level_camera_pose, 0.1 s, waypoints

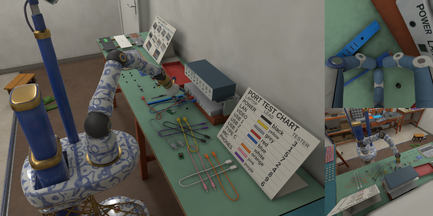R 93 915 1383, 52 84 14, 62 -27 -74, 14, tips 0 -14 131, 14 8 132, -14 8 133. Base. Camera 1722, -2 57 82, 100 3 0
R523729596552584514562473426014t500500500i500500500m500500500 B500500500

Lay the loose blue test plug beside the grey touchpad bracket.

R523730596553584513562473426017t500496502
